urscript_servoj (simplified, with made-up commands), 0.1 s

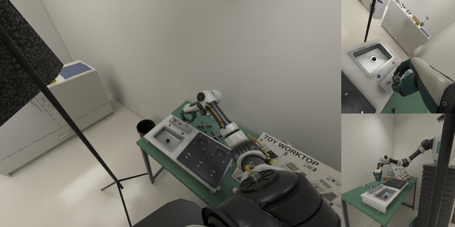R joints 20 41 84 65 -77 -41, 496 -420 964, 0 2 -100, 80 61 1, 24, tips 15 28 124, 23 66 125, 6 66 125, -10 43 56, -22 42 51. Torso joints 462. Base. Head -30 44. Camera 62 -47 1568, 62 -36 -70, -50 -87 0
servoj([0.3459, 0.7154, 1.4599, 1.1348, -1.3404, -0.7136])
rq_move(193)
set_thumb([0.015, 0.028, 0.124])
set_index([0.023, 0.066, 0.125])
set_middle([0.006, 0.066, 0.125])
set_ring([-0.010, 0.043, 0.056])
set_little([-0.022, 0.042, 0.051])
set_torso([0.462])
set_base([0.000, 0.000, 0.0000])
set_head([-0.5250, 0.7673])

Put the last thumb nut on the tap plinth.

servoj([0.3406, 0.7051, 1.4480, 1.1276, -1.3287, -0.7273])
rq_move(233)
set_thumb([0.016, 0.041, 0.120])
set_index([0.022, 0.059, 0.123])
set_middle([0.006, 0.060, 0.123])
set_little([-0.021, 0.041, 0.051])
set_head([-0.5225, 0.7673])
